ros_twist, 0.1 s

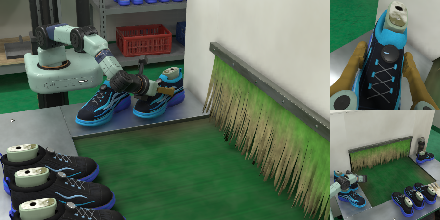R 321 316 65, -50 75 -43, 83 55 0, 64. Camera 1631 -173 710, -83 32 -46, 35 94 2

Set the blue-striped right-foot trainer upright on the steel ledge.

twist: {linear: {x: 0.000, y: -0.002, z: -0.005}, angular: {x: 0.00, y: 0.00, z: 0.00}}
gripper: {position: 0.100}
